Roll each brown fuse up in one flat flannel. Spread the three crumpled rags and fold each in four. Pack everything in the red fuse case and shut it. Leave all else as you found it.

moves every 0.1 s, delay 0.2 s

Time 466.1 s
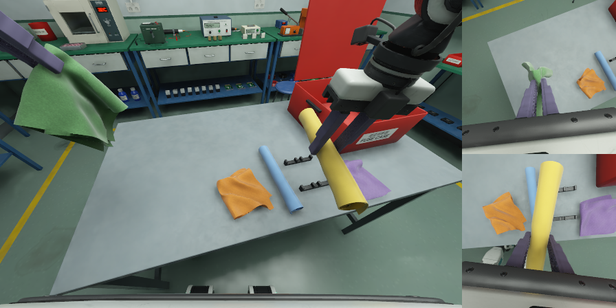C548 R552564311493599507600507499038e618505263 L421521322510590543600491495010e370507255 E500548

B500500489
B500500491
B500500493
B500500496
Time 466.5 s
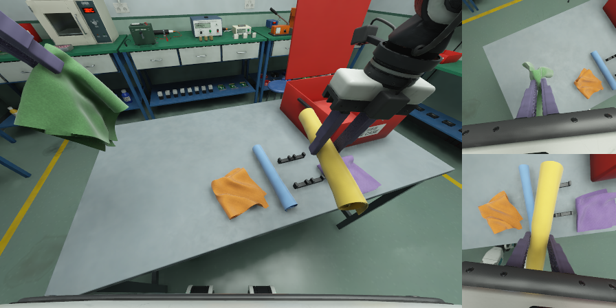C548 R552564311493599507600507499038e618505263 L421521322510590543600491495010e370507254 E500548

hold
B500500498
B500500496
B500500494
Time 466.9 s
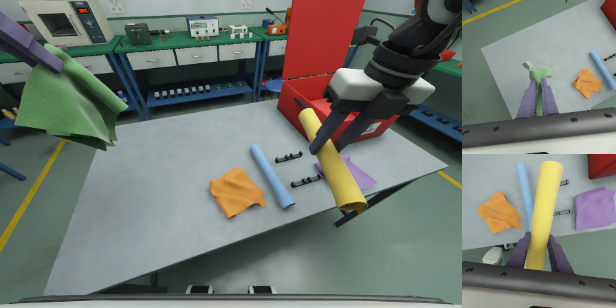C548 R552564311493599507600507499038e618505264 L421521322510590543599491495010e370507254 E500548

B500500491
B500500489
B500500487
B500500486
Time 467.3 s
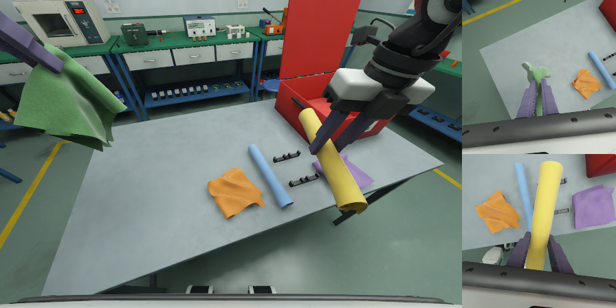C548 R552564311493599507600507499038e618505263 L421521322510590543599491495010e370507255 E500548

B500500484
B500500484
B500500484
B500500484
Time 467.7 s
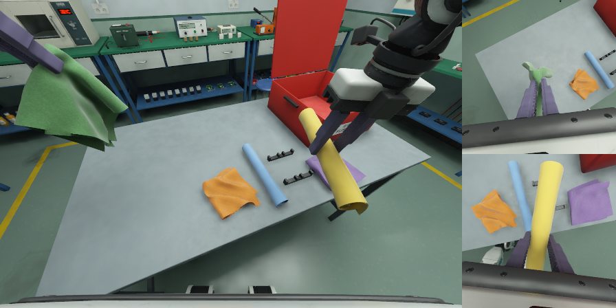C548 R552564311493599507600507499038e619505263 L421521322510590543599491495010e370507255 E500548

B500500484
B500500485
B500500487
B500500489
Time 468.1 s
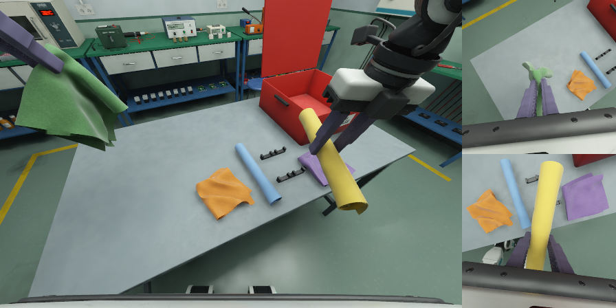C548 R552564311493599507600507499038e618505263 L421521322510590543600491495010e370507255 E500548

B500500491
B500500494
B500500496
hold
